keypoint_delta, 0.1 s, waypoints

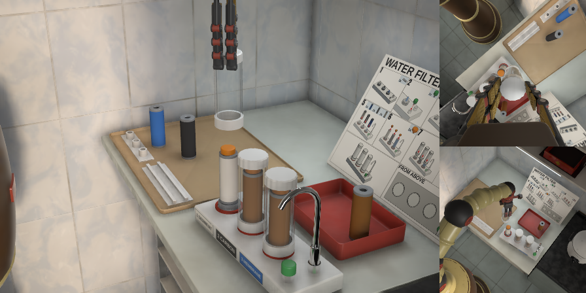R 12 322 1114, 1 100 2, 22 -2 98, 54. Base. Camera 1471, -1 42 91, 100 1 0

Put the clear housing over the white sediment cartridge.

R500502461504500506491501490 B500500500
